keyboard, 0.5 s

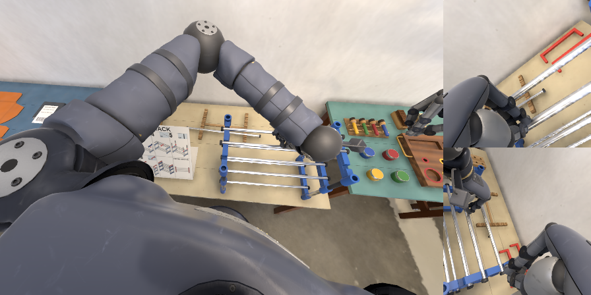R 431 298 197, 0 100 1, -64 -1 77, 0, tips 13 41 124, 24 47 125, 6 51 124, -10 41 61, -21 40 55. L 214 477 256, -3 100 0, -7 0 -100, 0, tips 16 -42 123, 24 -50 126, 6 -44 122, -10 -41 63, -21 -40 57. Base. Head 25 63. Camera 822, 0 89 46, 100 0 0

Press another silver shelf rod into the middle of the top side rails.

L> r31 z21 thumb -1 17 3 index 0 -20 1 middle 0 -19 2 ring 0 0 2 little -1 1 3
